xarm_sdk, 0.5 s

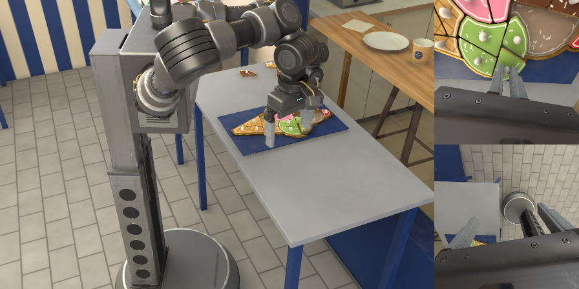R 410 -380 1285, 0 0 -100, -77 -64 0, 110. L 531 230 906, 0 0 -100, 97 25 0, 13. Base. Camera 317 -1295 1945, -7 79 -61, 100 7 -3
right.set_servo_cartesian([409.8, -379.5, 1285.0, 179.8, 0.0, -50.5])
right.set_gripper_position(850)
left.set_servo_cartesian([530.9, 230.2, 906.2, -180.0, -0.1, 104.5])
left.set_gripper_position(97)
base.move(0.0, 0.0, 0.0)

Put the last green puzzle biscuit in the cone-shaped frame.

right.set_servo_cartesian([409.9, -379.5, 1285.0, 179.8, 0.0, -50.5])
left.set_servo_cartesian([530.5, 229.9, 885.2, -180.0, 0.0, 104.6])
left.set_gripper_position(89)
